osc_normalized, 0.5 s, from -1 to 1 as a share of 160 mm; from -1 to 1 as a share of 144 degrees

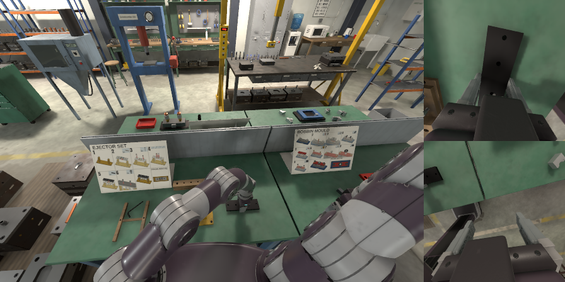R 240 -500 257, 0 0 -100, 0 -100 0, 94. L 389 -173 16, 0 0 -100, -100 -4 0, 56. Base. Camera 26 -6 860, 72 -1 -69, -2 -100 0

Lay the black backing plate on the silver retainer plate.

[-0.002, 0.001, 0.001, 0.000, 0.000, 0.000, -1.00, -0.003, 0.067, 0.573, 0.000, 0.000, 0.000, 0.03, 0.000, 0.000, 0.000]
